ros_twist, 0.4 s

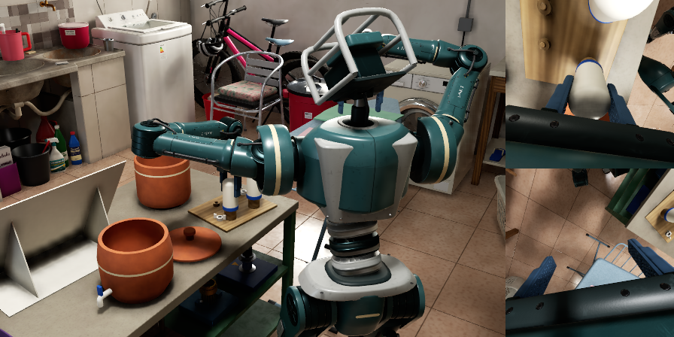R 332 -119 359, 0 0 -100, 0 100 0, 110. L 331 286 109, -2 1 -100, -80 -60 1, 49. Base. Camera -1153 465 865, 90 -15 -41, -16 -99 0

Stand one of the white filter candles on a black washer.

right_twist: {linear: {x: 0.000, y: 0.000, z: 0.000}, angular: {x: 0.00, y: 0.00, z: 0.00}}
right_gripper: {position: 0.110}
left_twist: {linear: {x: 0.014, y: 0.018, z: 0.130}, angular: {x: 0.00, y: 0.00, z: 0.03}}
left_gripper: {position: 0.040}
cmd_vel: {linear: {x: 0.000, y: 0.000}, angular: {z: 0.000}}
